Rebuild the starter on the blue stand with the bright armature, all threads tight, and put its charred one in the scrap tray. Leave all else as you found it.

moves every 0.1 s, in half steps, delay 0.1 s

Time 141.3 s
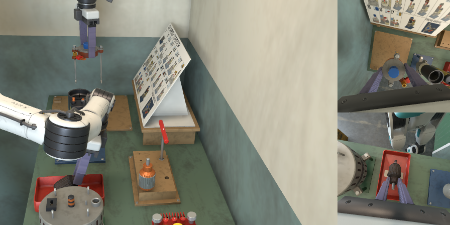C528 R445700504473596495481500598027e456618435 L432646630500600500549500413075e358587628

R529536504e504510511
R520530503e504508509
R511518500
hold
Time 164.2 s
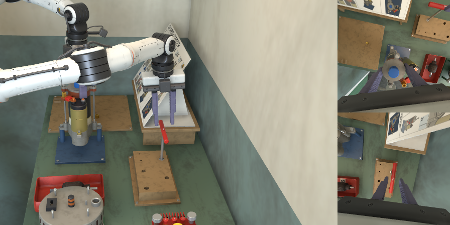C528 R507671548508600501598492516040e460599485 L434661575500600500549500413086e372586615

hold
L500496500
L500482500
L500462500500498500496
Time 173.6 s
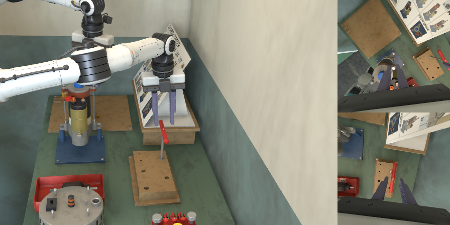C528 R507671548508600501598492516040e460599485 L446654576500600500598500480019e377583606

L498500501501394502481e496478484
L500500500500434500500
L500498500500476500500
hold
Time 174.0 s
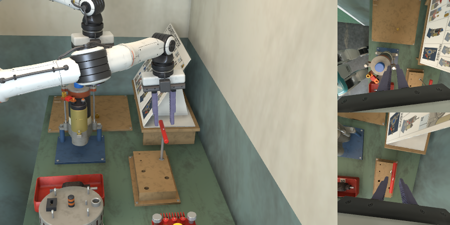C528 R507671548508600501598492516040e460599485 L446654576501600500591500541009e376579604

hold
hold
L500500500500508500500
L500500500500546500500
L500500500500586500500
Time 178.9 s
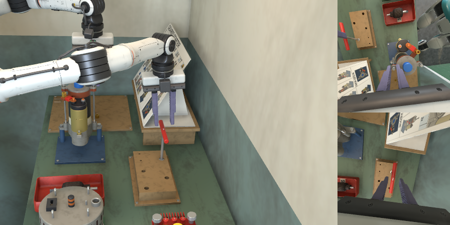C528 R507671548508600501598492516040e460599485 L446654576500600500404500472019e379593610

L500500500500386500500
L500500500500386500500
L500500500500384500500
L500500500500384500500
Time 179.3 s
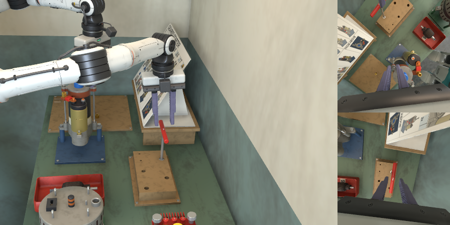C528 R507671548508600501598492516040e460599485 L446654576500600500460500408019e379590609

L500500500500384500500
L500500500500386500500
L500500500500386500500e496476491
L500498500500384500500
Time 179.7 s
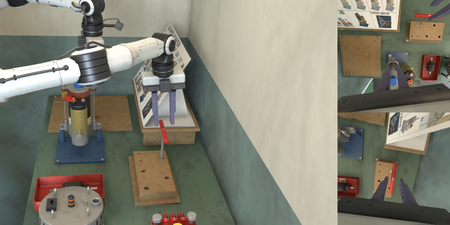C528 R507671548508600501598492516040e460599485 L446654576500600499544500410019e378588608

L500498500501384502500
L500500500501386502500
L500500500500386500500
L500500500502384499500
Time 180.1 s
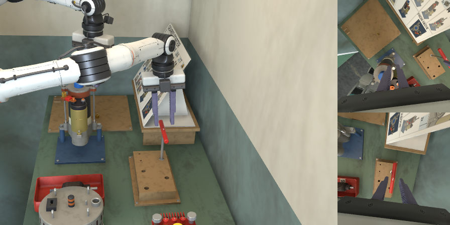C528 R507671548508600501598492516040e460599485 L446654576500600500597500476019e377583606

L500500500500410500481
L500500500500458500500
hold
hold
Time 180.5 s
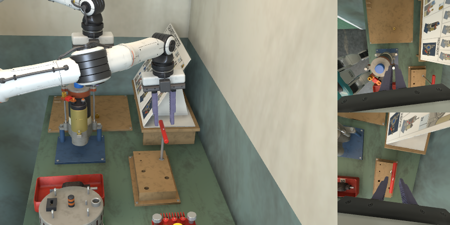C528 R507671548508600501598492516040e460599485 L446654576500600500596500528009e377580604

hold
hold
L500500500500526500500
L500500500500572500500
L500500500500604500500
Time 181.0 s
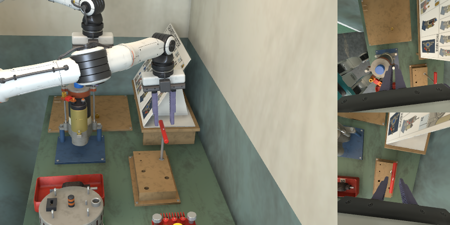C528 R507671548508600501598492516040e460599485 L446654576500600500599500512009e377580605

L500500500500614500500
L501500502500614500500
L503500501500614500500
L503500501500616500500
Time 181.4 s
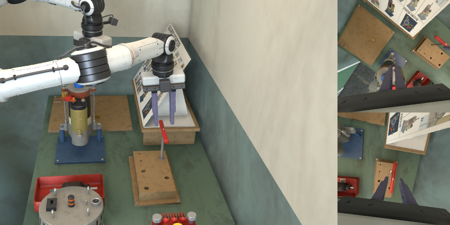C528 R507671548508600501598492516040e460599485 L446654576500600500575500433009e377585607

L504500499499616498500
L504500499499614498500
L504500499497614499500
L506500498497616499500e503510503
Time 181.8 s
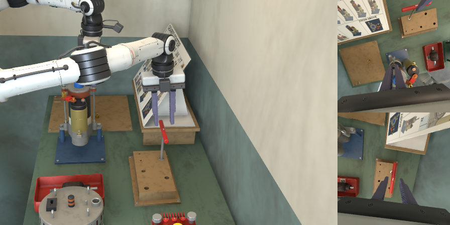C528 R507671548508600501598492516040e460599485 L446654577500600500497500400009e378588608

L505500496497616499500
L505500496497616499500
L504500494497616499500
L504500494497616499500
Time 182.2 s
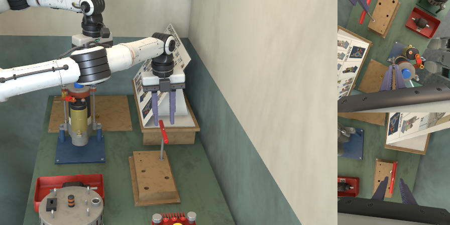C528 R507671548508600501598492516040e460599485 L446654577499600500421500438009e379591609

L502500493497616499500
L502500493498616501500
L502500493498616501500
L500500494498616501500
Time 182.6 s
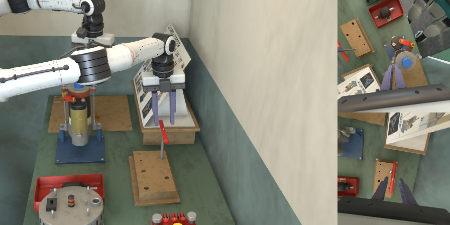C528 R507671548508600501598492516040e460599485 L446654577500600501402500521009e379594610

L499500492498616501500
L499500492498616501500
L498500494498616501500
L498500494498616501500
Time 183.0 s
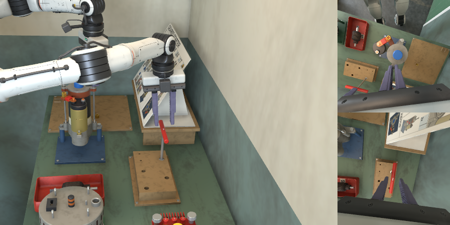C528 R507671548508600501598492516040e460599485 L447654577500600501453500588009e380597610

L496500495499616503500
L496500495499590503500
L497500497499544503500
hold
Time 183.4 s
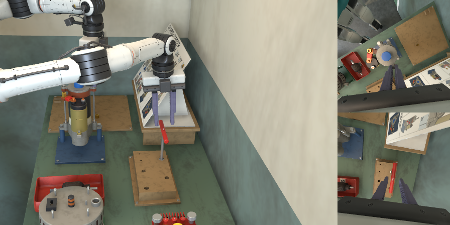C528 R507671548508600501598492516040e460599485 L447654577500600500523500597009e380598610

hold
L497500497500500500510
hold
hold
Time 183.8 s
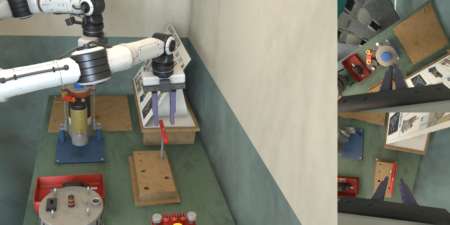C528 R507671548508600501598492516040e460599485 L447654577501600500525500597009e380599611

L497500497499498503500
Le499494498
hold
L500500500500492500500
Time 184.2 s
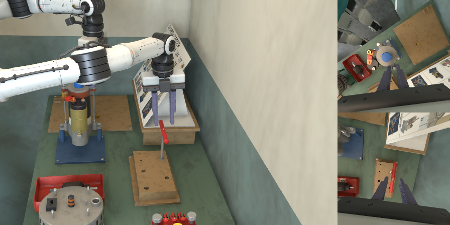C528 R507671548508600501598492516040e460599485 L446654576500600500525500597019e380598610

L500500500500452500500
L500500500500408500500
L500500500500388500500
L500500500500386500500
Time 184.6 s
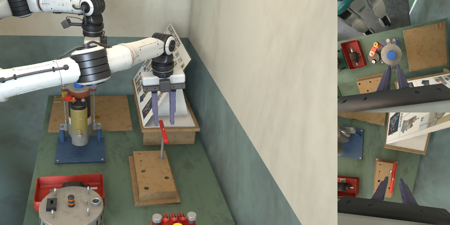C528 R507671548508600501598492516040e460599485 L446654576500600500478500598019e380597610

L500500500500386500500
L500500500500384500500
L500500500500384500500e497484497
L500500500500384500500
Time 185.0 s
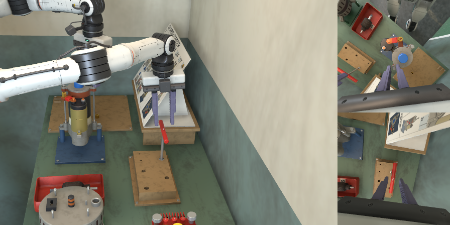C528 R507671548508600501598492516040e460599485 L446654576500600500411500546019e380596610

L500500500500384500500
L500500500500386500500
L500500500500386500500
L500500500500384500500
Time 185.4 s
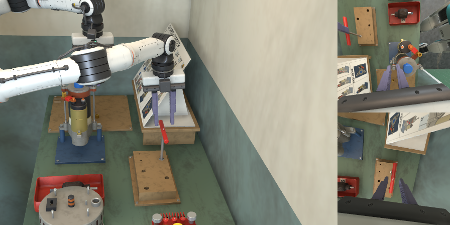C528 R507671548508600501598492516040e460599485 L446654576500600500407500462019e379593610

L500500500500384500500
L500500500500386500500
L500500500500386500500e498482494
L500500500500384500500
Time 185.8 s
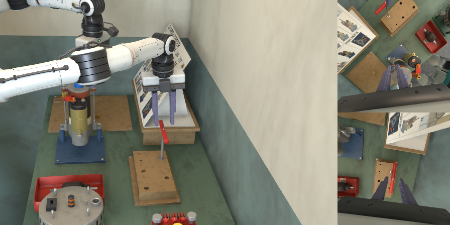C528 R507671548508600501598492516040e460599485 L446654576500600500469500405019e379591609

L500500500500384500500
L500500500500384500500
L500500500500384500500
L500500500500386500500
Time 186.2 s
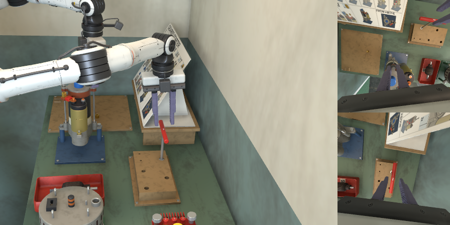C528 R507671548508600501598492516040e460599485 L446654576500600500554500416019e378587608

L500500500501386502500
L500500500501384502500e497478486
L500500500500384500500
L500498500500394500481
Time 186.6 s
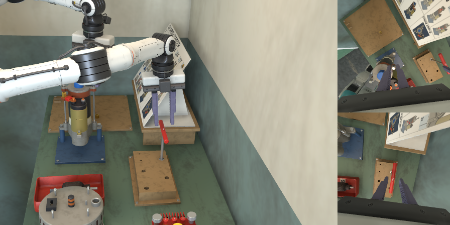C528 R507671548508600501598492516040e460599485 L446654576500600500599500487019e377583606

L500500500500434500500
L500500500500476500500
hold
hold
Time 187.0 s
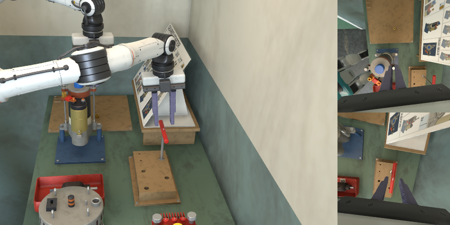C528 R507671548508600501598492516040e460599485 L446654576500600499596500528009e377581605

hold
L500500500500508500500
L500500500500548500500
L500500500500592500500
L500500500500612500500
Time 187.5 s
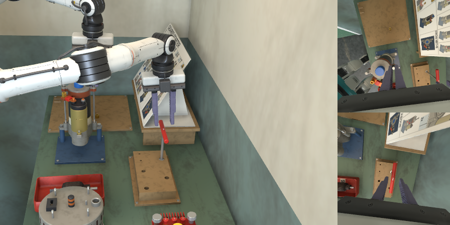C528 R507671548508600501598492516040e460599485 L446654576500600500600500503009e377582605

L500500500500614500500
L502500499500616500500
L502500499500616500500
L502500499499614498500
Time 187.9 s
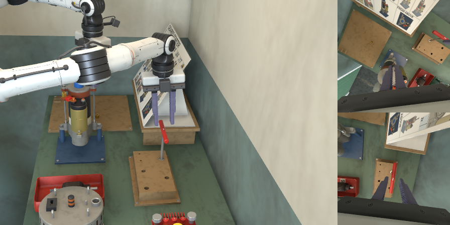C528 R507671548508600501598492516040e460599485 L446654576499600500566501425009e378586607

L502500499497614499500
L504500499498616501500
L503500497498616501500
L503500497497616499500e501508504
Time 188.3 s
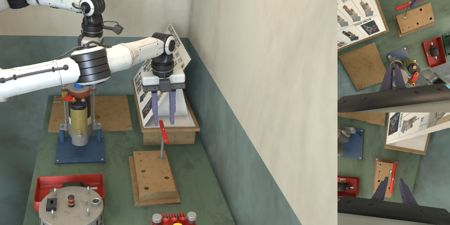C528 R507671548508600501598492516040e460599485 L446654577499600500486500401009e379590609

L503500497497616499500
L502500495497616499500
L502500495497614499500
L502500495497616499500
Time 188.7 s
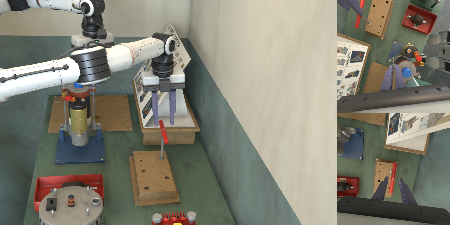C528 R507671548508600501598492516040e460599485 L446654577499600501415500447009e379592609

L502500493497616499500
L502500493498616501500
L500500494498616501500
L500500494498616501500
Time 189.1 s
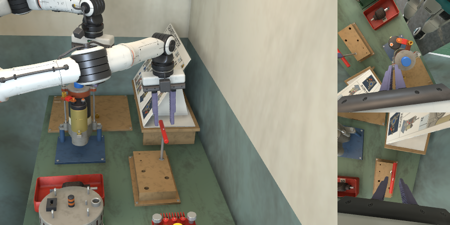C528 R507671548508600501598492516040e460599485 L446654577500600501405500531009e379595610

L500500494498616501500
L498500494498616501500
L498500494498616501500
L498500494499616503500
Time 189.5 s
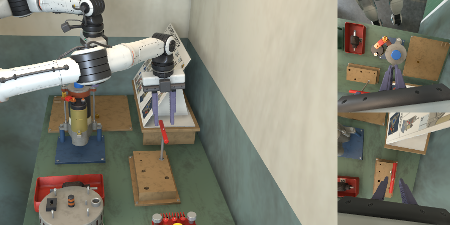C528 R507671548508600501598492516040e460599485 L446654577501600500463500593009e380597611

L499500496499608503500
L499500496498568501500
hold
hold
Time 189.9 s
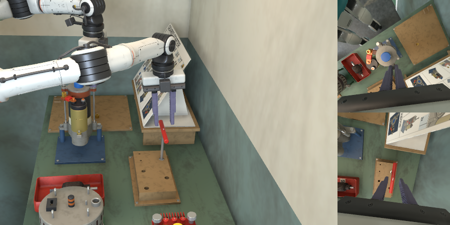C528 R507671548508600501598492516040e460599485 L446654577500600500524500597009e380599610

hold
L497500497500500500510
hold
hold
hold
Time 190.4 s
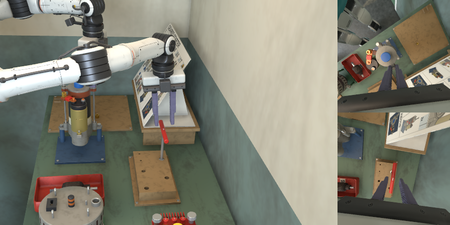C528 R507671548508600501598492516040e460599485 L446654576500600500525500597019e380599611

L500500500500474500500
L501500502501428502500e499488496
L500500500501396502500
L502498499500386500500
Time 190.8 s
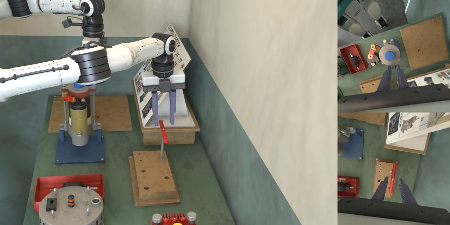C528 R507671548508600501598492516040e460599485 L446654576499600500489500599019e380598610

L500500500500384500500
L499500503500384500500
L500500500500384500500
L500500500500384500500
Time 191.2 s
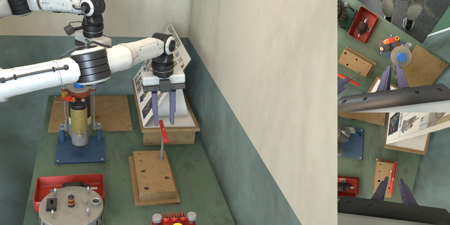C528 R507671548508600501598492516040e460599485 L446654576500600500417500556019e380596610

L500500500500386500500
L500498500502386499500e497484497
L500500500500384500500
L499500498500384500500
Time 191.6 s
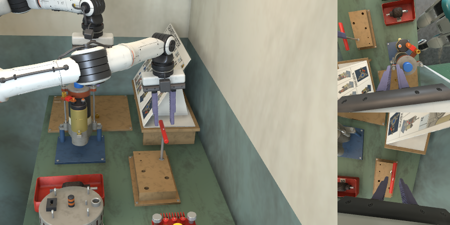C528 R507671548508600501598492516040e460599485 L446654576500600500404500472019e379594610

L500500500500384500500
L500500500500386500500
L500500500500386500500
L500500500500384500500e497480493
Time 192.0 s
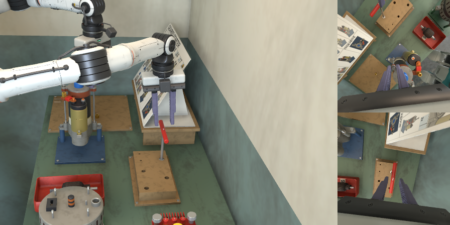C528 R507671548508600501598492516040e460599485 L446654576500600500459500409019e379591609

L500500500502384499500
L500498500502384499500
L500498500500386500500
L500500500500386500500
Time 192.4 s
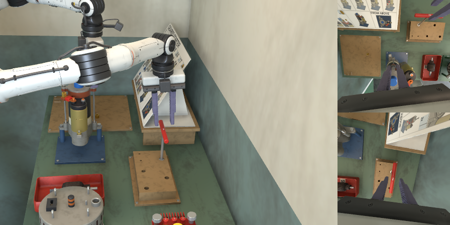C528 R507671548508600501598492516040e460599485 L446654576500600500544500410019e378587608

L500500500500384500500
L500500500500384500500
L500500500500386500500
L500500500500386500500
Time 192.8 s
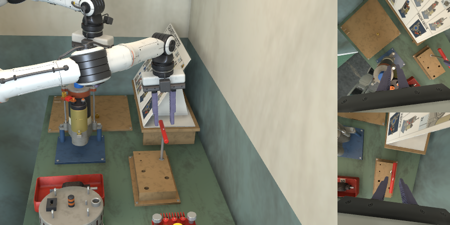C528 R507671548508600501598492516040e460599485 L446654576500600500597500476019e377584607

L500500500500410500481
L500500500501456502500
hold
hold
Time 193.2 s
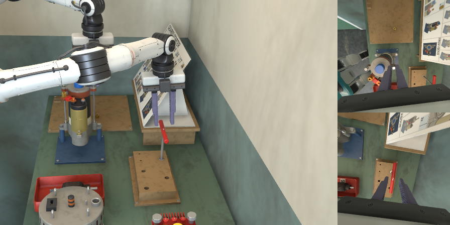C528 R507671548508600501598492516040e460599485 L446654576500600500596500528009e377582605

hold
hold
L500500500500526500500
L500500500500572500500e500506506
L500500500500604500500
